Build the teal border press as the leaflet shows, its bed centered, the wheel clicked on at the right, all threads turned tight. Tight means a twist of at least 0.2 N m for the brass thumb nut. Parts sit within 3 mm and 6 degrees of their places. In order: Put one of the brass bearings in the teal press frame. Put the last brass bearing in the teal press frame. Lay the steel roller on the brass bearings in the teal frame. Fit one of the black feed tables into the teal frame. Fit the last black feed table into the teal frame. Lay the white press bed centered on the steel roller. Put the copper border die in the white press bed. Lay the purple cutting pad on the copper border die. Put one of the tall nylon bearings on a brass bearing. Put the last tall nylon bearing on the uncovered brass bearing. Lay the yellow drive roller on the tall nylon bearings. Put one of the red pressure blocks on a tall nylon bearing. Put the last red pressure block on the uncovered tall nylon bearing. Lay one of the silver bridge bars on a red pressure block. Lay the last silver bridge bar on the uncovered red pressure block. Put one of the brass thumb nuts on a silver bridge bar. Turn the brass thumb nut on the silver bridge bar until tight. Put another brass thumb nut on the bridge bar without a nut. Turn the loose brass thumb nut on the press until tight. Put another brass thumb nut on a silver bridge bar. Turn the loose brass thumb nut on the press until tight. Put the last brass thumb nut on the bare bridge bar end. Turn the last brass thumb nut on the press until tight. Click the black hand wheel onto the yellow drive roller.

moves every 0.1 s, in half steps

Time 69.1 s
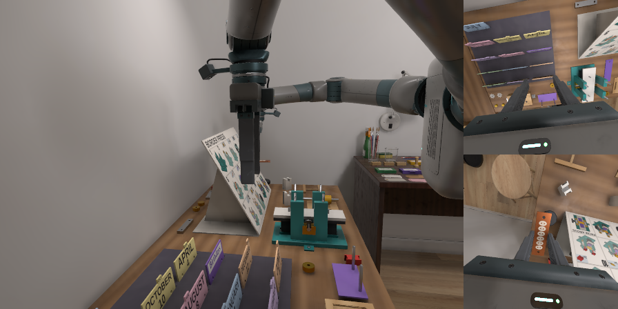C510 R521565563495600500487499401035e612492568 L506538389500600500521500598065e518457306

R623488415498502499500
R606486398498502499500e569492517
R584486380498504499500e539488508
R554484367e501482498
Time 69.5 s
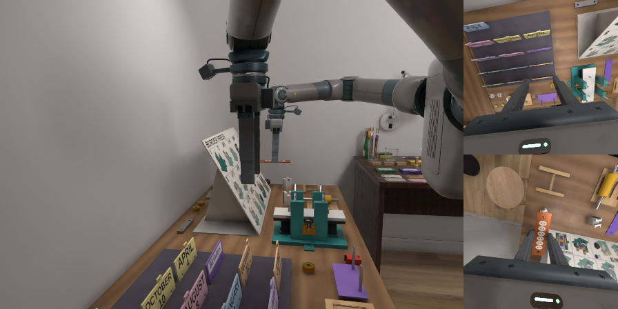C510 R541563547495600500486499401035e625491572 L506538389500600500521500598065e518457306

R532486356
R514484351498502499500
R508484349498502499500
R505484350498502499500
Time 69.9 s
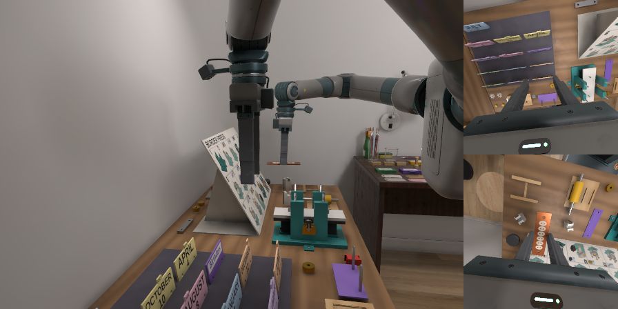C510 R545561527495600500484499401035e619488570 L506538389500600500521500598065e518457306

R503484349498502499500e405476465
R502484350498502499500e397468455
R502484350498502499500
R503484353498504499500
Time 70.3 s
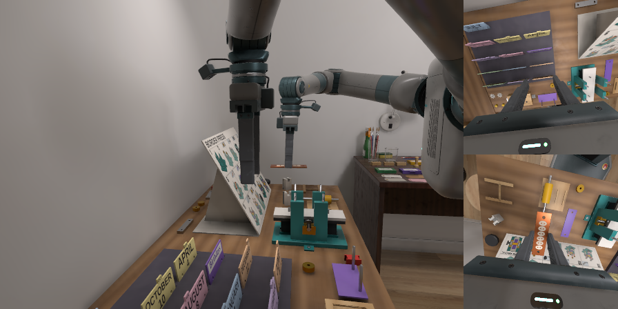C510 R545558499496600500483499401035e603483563 L506538389500600500521500598065e518457306

R504484351
R506484353e391470426
R504484354499502502500e390468413
R504484354e393468405
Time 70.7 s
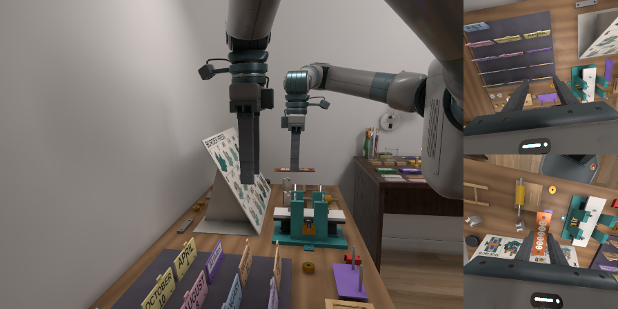C510 R545556475496600500481499402035e584477551 L506538389500600500521500598065e518457306

R504484351499502502500e394472397
R503484353498502499500e398474387
R503488356498504499500e404480382
R505500371e419488392
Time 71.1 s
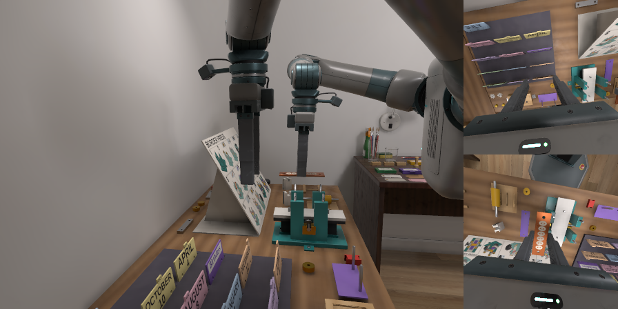C510 R545554454496600500480499402035e567472533 L506538389500600500521500598065e518457306

R505518391
R504538427
R504552459
R503558482
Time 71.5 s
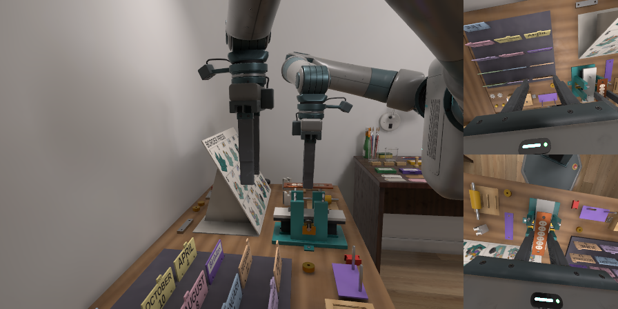C510 R545558437496600500479499402035e558474519 L506538389500600500521500598065e518457306

R503558495
R503554500
R503548500
R502532501
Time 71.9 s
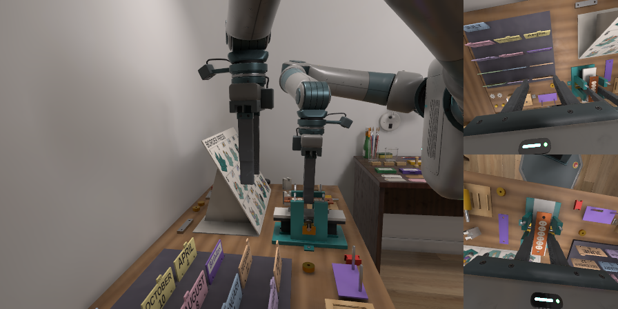C510 R545568436496600499479499402035e555481518 L506538389500600500521500598065e518457306

hold
R503504502
hold
hold
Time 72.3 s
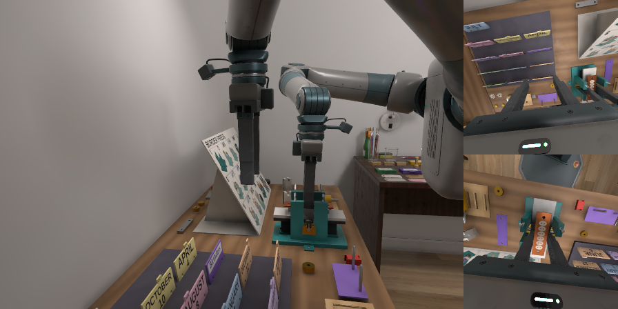C510 R545570436496600499479499402035e555482518 L506538389500600500521500598065e518457306

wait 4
R503498502
hold
hold
R502504501
R503508502499500502500
R503512502
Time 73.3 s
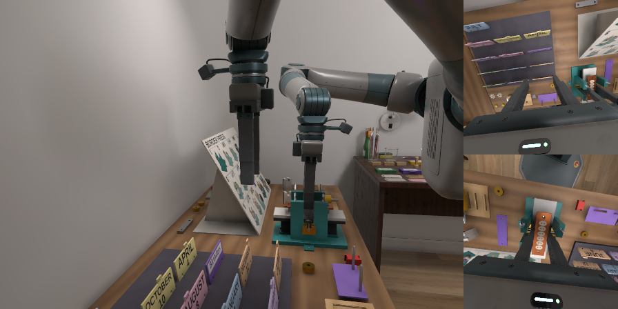C510 R546571436496600499479499402035e555483519 L506538389500600500521500598065e518457306

R503514502
R502516501
R502518501
hold
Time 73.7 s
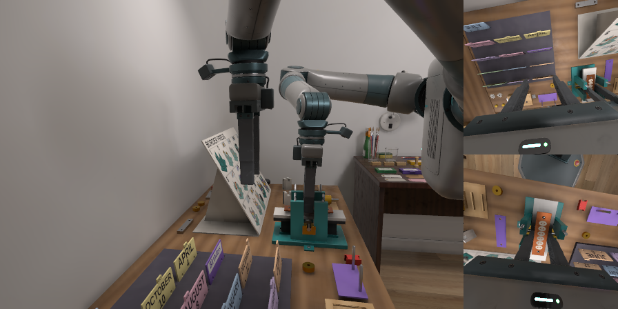C510 R546573436496600499479498402035e554485519 L506538389500600500521500598065e518457306

hold
hold
hold
R502498501500500500510
R502498501500500500508
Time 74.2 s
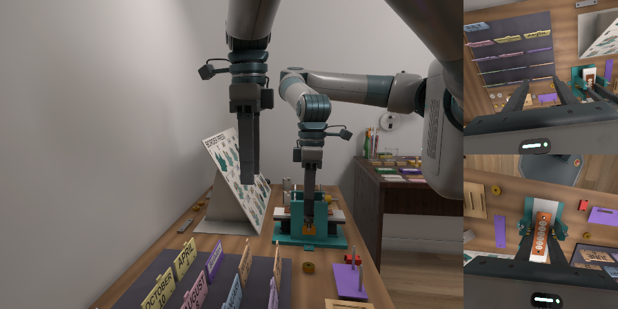C510 R546574436496600499479498402036e554486519 L506538389500600500521500598065e518457306

hold
hold
R503488500
R503472500e504476501
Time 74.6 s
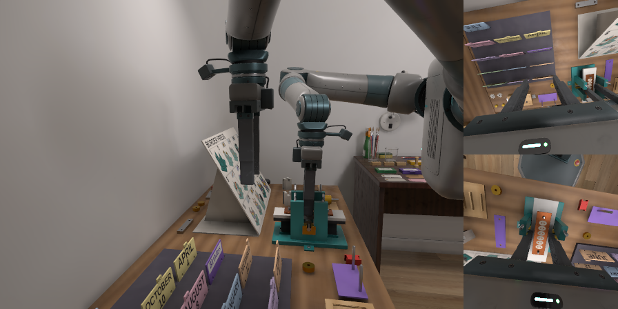C510 R545574436496600499479498402043e554485519 L506538389500600500521500598065e518457306

R503444500
R503416502
R503400510
R502400526
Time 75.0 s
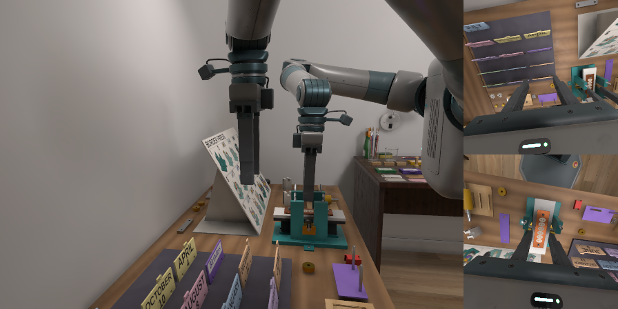C510 R545565436496600499479498402043e557477520 L506538389500600500521500598065e518457306

R500420552501500498503
R498448587501500496500
R497472613
R495488629501500496500e580510602
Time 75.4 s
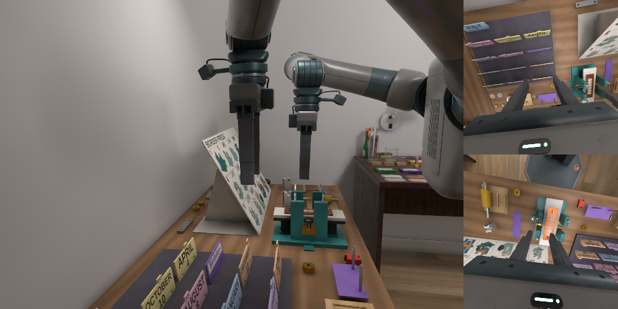C510 R545553445497600499479499402046e565472530 L506538389500600500521500598065e518457306

R497500630501500496500
R496512621502500497500
R497530598502500497500
R499552568
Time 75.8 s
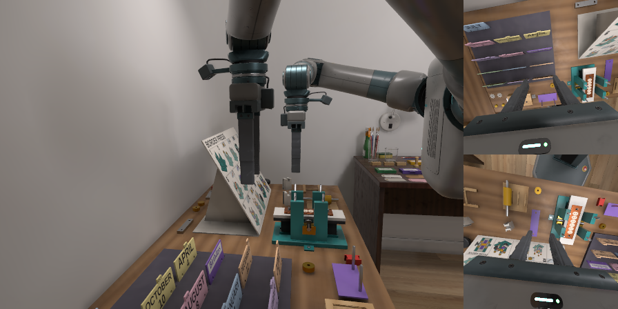C510 R544554468499600499479499402046e578476545 L506538389500600500521500598065e518457306

R500568539
R502576518
R503578507
R503578502e487550498
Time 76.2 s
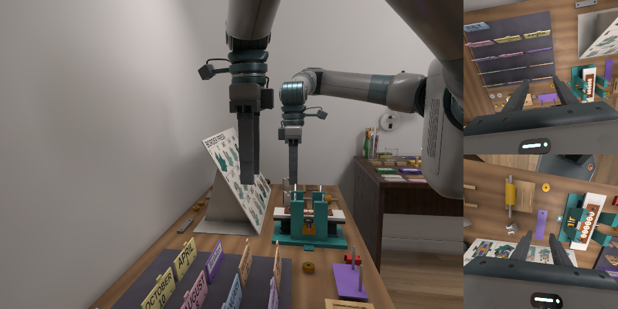C510 R543566473500600500479500402046e579484549 L506538389500600500521500598065e518457306

R503578500e487548498
R503578500e486550495
R503572500e490546498
R503562500
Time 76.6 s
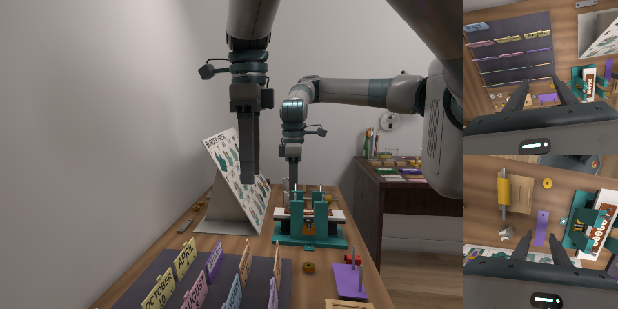C510 R543579473500600500479500402046e577492548 L506538389500600500521500598065e518457306

R502544501
R502524501
hold
hold
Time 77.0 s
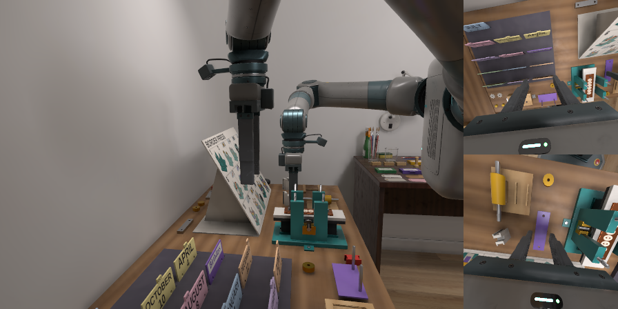C510 R543584473500600500479500402046e576496548 L506538389500600500521500598065e518457306

hold
hold
R503514500
R503530500
R503542500
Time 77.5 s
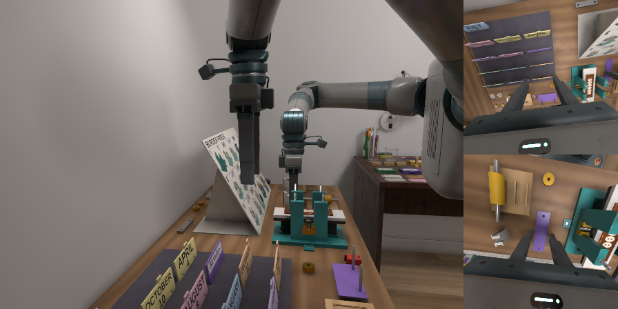C510 R543586473500600500479500402046e576497548 L506538389500600500521500598065e518457306

R503542500
R502528501
R503514500
hold
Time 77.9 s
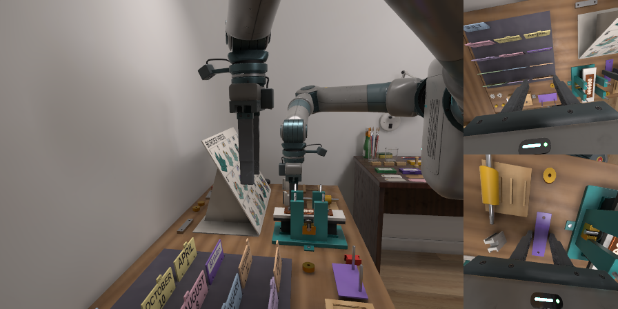C510 R543592473500600500479500402046e576501548 L506538389500600500521500598065e518457306

hold
hold
R502500501500500500460
R502500501500500500460
R502500501500500500460
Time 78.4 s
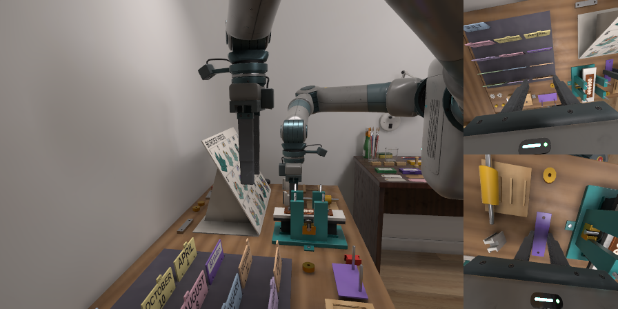C510 R543592473500600500479500402035e576501548 L506538389500600500521500598065e518457306

R502500501500500500490
R502500501500500500490
R502500501500500500490
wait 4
R503480500
R503458500
R503424500e506448502
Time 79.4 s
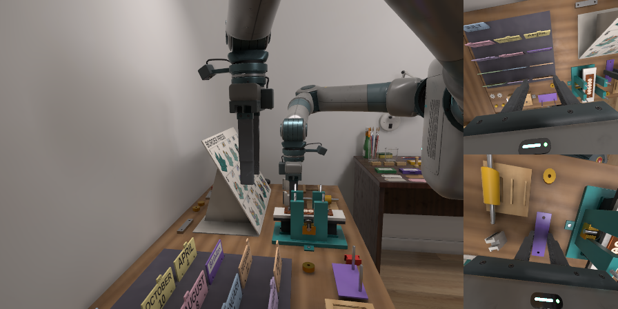C510 R543590473500600500479500402035e576500548 L506538389500600500521500598065e518457306

R503400500e509432501
R503380500e515416503
R503368500
R502366497
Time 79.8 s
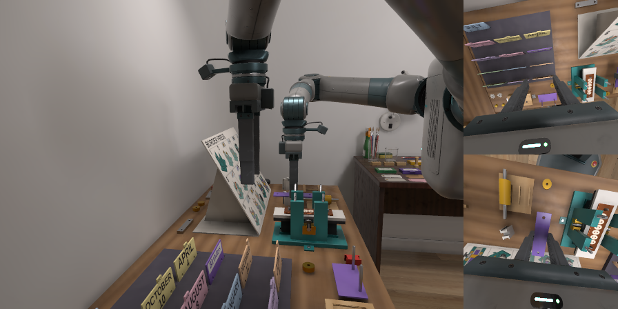C510 R543572473499600500479500402035e578487548 L506538389500600500521500598065e518457306

R502372487
R504398463
R507426434
R509458404
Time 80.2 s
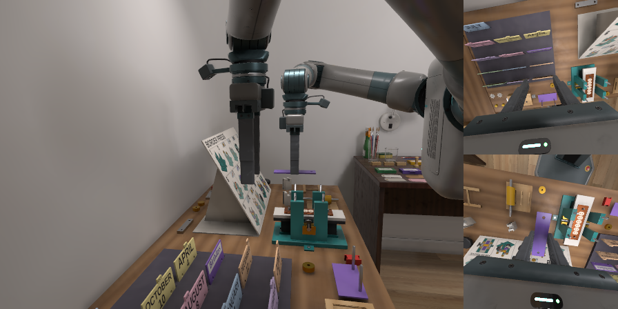C510 R544554468500600500479500402035e577476545 L506538389500600500521500598065e518457306

R510480380e424470410
R511494369e417476395
R511504369e421484393
R509520389
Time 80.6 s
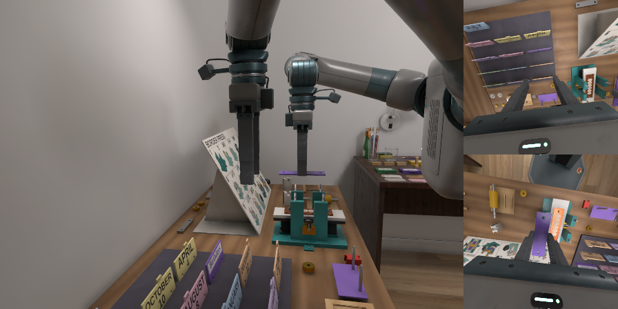C510 R545552448500600501479501402035e565471529 L506538389500600500521500598065e518457306

R508538415
R507552449
R506556475
R504556491
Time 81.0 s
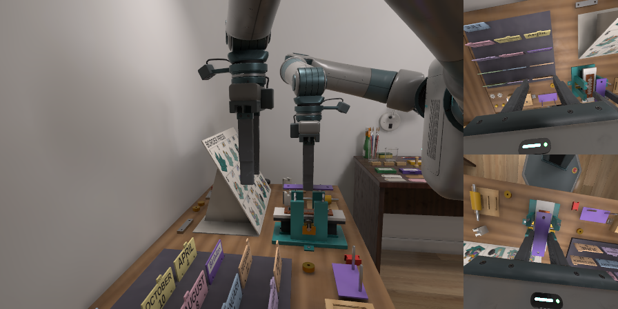C510 R546559437500600500479500402035e557475519 L506538389500600500521500598065e518457306

R504556498
R503552500
R503546500
R503530500
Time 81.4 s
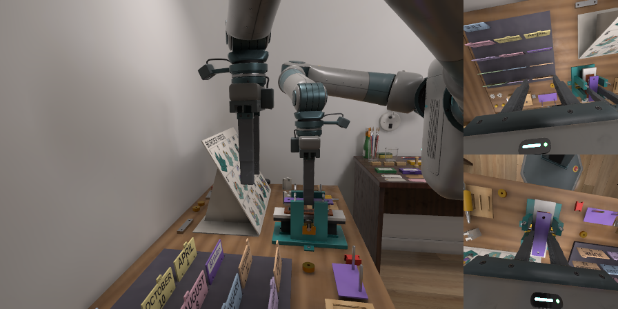C510 R546568436500600500479500402035e555481518 L506538389500600500521500598065e518457306

hold
R502504501
hold
hold
R503504502
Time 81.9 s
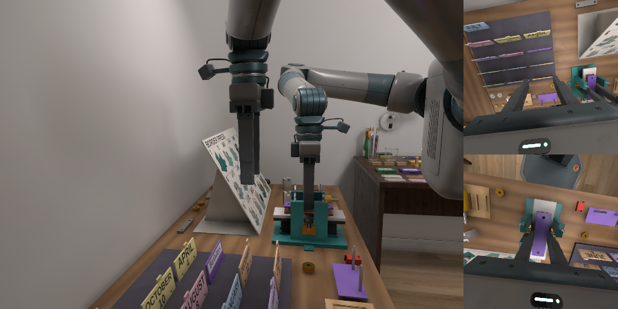C510 R546571436500600500479500402035e554483518 L506538389500600500521500598065e518457306

R503510502
R503516502
R503518502
hold
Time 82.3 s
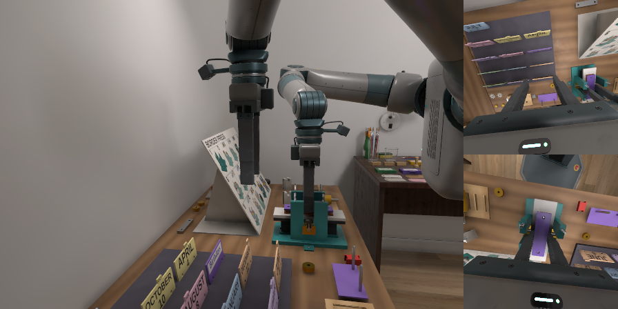C510 R546573436500600500479500402035e554484518 L506538389500600500521500598065e518457306

R502506501
hold
hold
hold
R502500501498500499510
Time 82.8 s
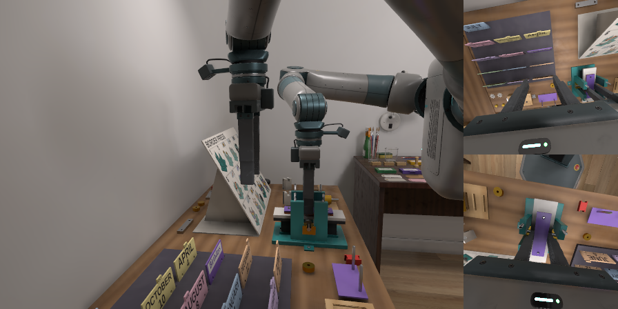C510 R546574436500600500479500402035e554485518 L506538389500600500521500598065e518457306

R502498501498500499508
hold
R504498501
R504488501
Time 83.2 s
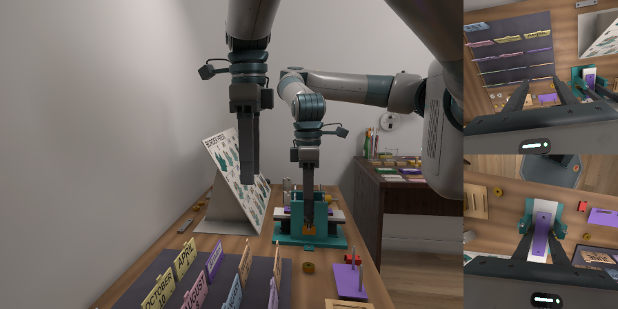C510 R546574436501600499479500402043e554485518 L506538389500600500521500598065e518457306

R504468501
R502438501e512452504
R502410501e518434503
R502400514500498500500e527432514
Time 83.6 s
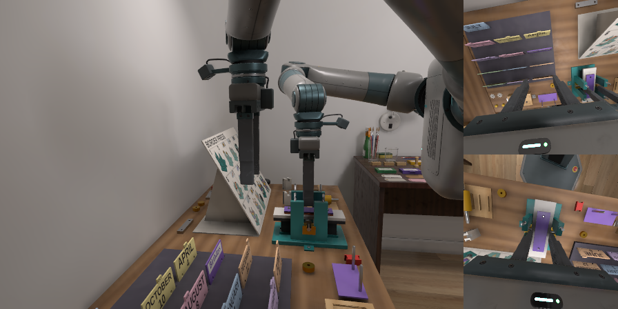C510 R546566437500600499479500402043e556479519 L506538389500600500521500598065e518457306

R501406533500494500500
R503434566500490500500
R502466599500486500500
R500494625500482500487
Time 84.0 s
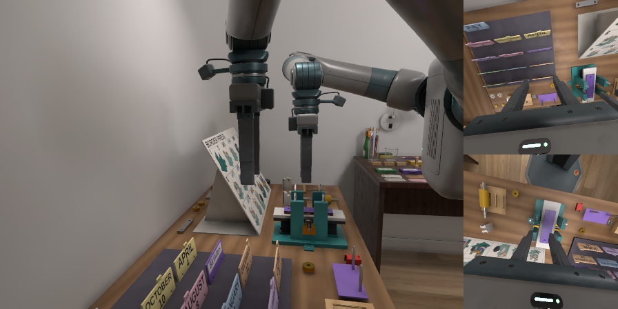C510 R545554442500600499483500402043e563472527 L506538389500600500521500598065e518457306

R499508638500480500500
R499514644502478501500
R501516645502478501500
R500516646502478501500e601530593
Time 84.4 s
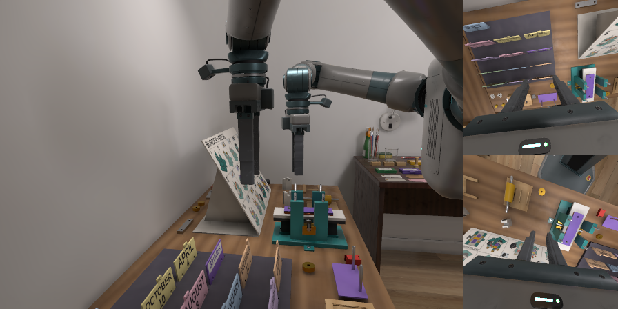C510 R545556468500600499496499400030e578478546 L506538389500600500521500598065e518457306

R500516646503478500500
R499522641503478500500
R500532629502480501500
R501548603500484500500
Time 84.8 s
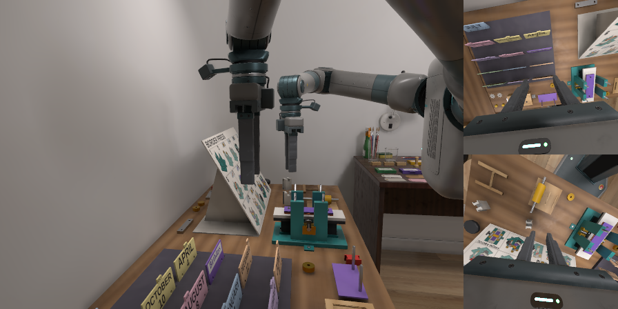C510 R544559491500600500508500400030e594483559 L506538389500600500521500598065e518457306

R501564569
R502570536502494501500
R500566514
R502550504e496526502
